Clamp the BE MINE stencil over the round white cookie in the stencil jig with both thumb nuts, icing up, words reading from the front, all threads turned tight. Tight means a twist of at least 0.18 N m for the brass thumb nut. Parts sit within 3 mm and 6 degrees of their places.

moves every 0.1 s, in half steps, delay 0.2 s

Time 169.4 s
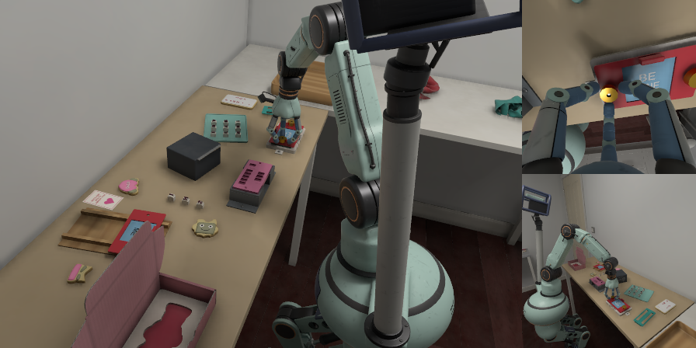C535 R534675552500600500579500561032t500476646i521512647m479512646e549564481

R498500501500380500500
R500500500500378500500
R500500500500380500500
R499500503500380500500
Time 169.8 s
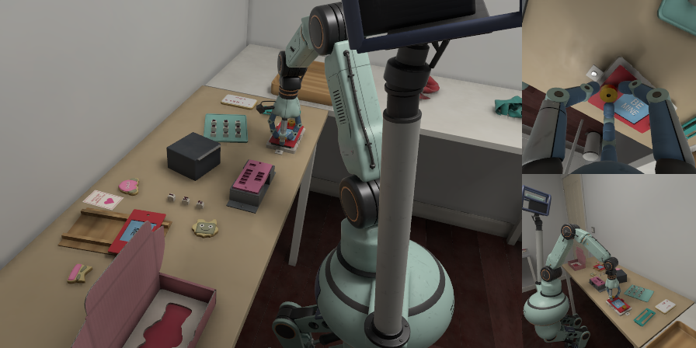C535 R534675552500600500502500600032t500476646i521512647m479512646e549564481

R498500501500380500500
R498500501500380500500
R500500500501380502500
R500500500501380502500
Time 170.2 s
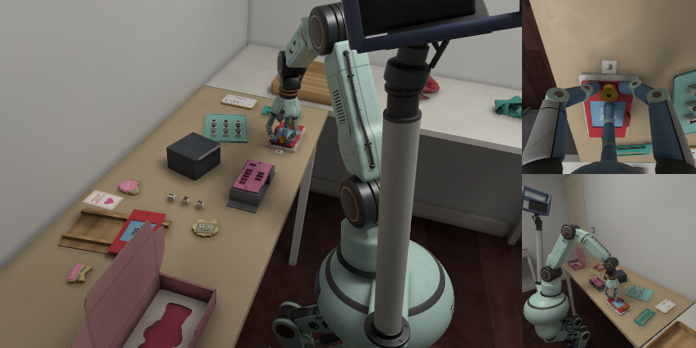C535 R534675552500600500423500564032t500476646i521512647m479512646e549565482

R497500499502380499500
R497500499502380499500
R499500498500380500500
R499500498500378500500
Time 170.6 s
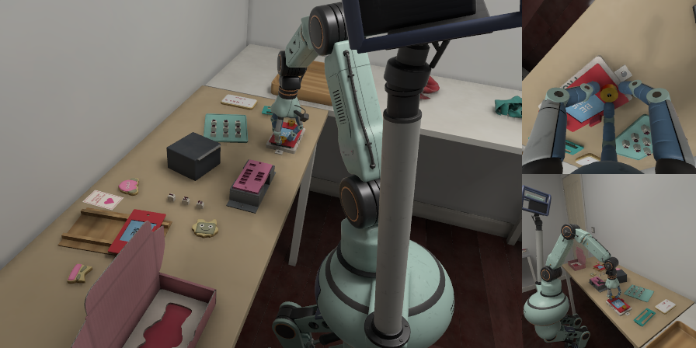C535 R534675552500600500402500479032t500476646i521512647m479512646e549565482

R499500498502380499500t500505500i496497500m504498500
R500500500502380499500
R502500499500388500500t500505500i495497500m504498500
R502500499500430500500t500499500i495497500m504497500
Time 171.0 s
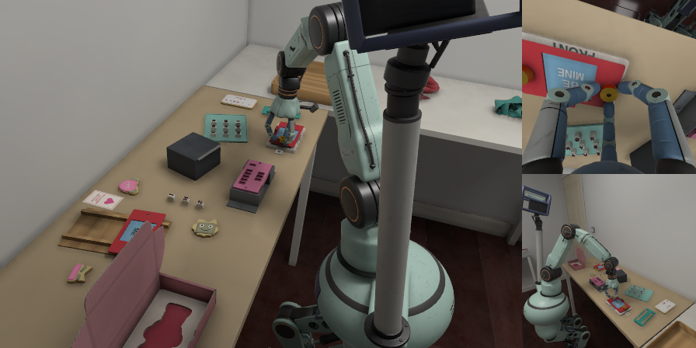C535 R534675552500600500455500410029t500478647i520511647m481511647e549564481

R500500500500474500500t500499500i500500499m504497500
Rt500502500i498499499m501499500
Rt500506498i494496497m505498497
R500500500500510500500t500507498i492495497m506497497
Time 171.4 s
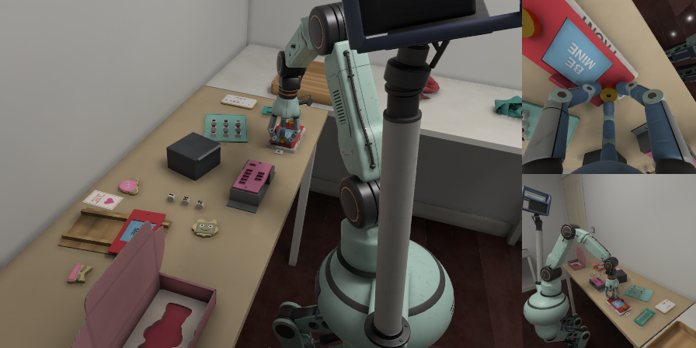C535 R534675552500600500497500400025t500479647i518510647m484509647e549564481

R500500500500550500500t500506497i491495496m507496496
R500500500500594500500i491495496
R500500500500616500500t500507497i490495495m507495496
R501500502500620500500i489495495m508495496
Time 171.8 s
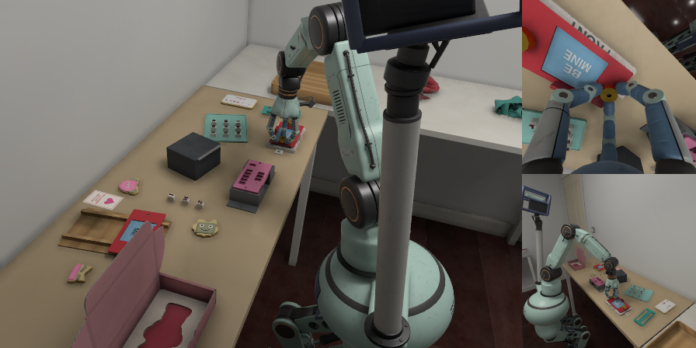C535 R534675552500600500472500404022t500481646i517510647m484509646e549564481

R501500502500620500500t500508497i488494495m509494496
R501500502498620501500i488494494m510494495
R501500502498620501500t500508497
R501500502500622500500
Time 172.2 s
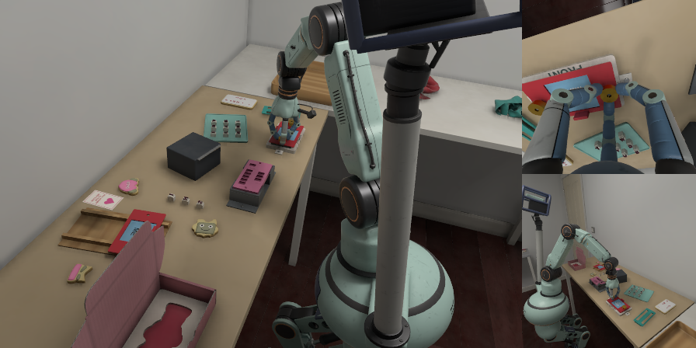C535 R534676552500600500408500462022t500481646i517510647m484509646e549565481

R500500500500620500500
R500500500500620500500
R503500501500620500500
R502500499500620500500
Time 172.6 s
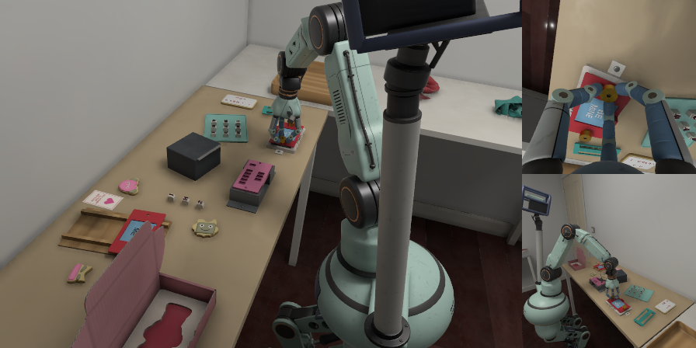C535 R534676552500600500413500549021t500481646i517509646m485509646e549565481

R502500499498620501500
R502500499498620501500
R502500499500622500500
R500500500500620500500
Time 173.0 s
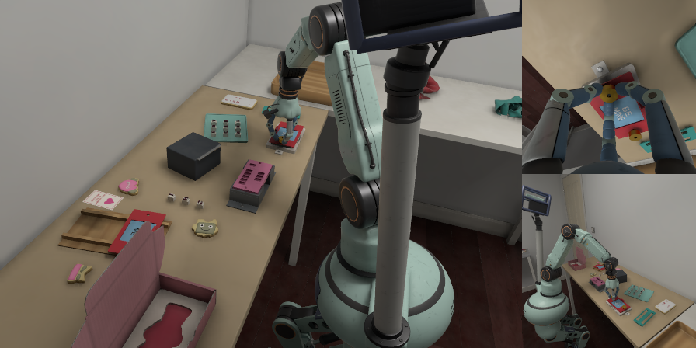C535 R534676552500600500484500599021t500481646i517510646m485509646e549565482

R500500500500620500500
R500500500500620500500
R499500498500620500500
R499500498500620500500
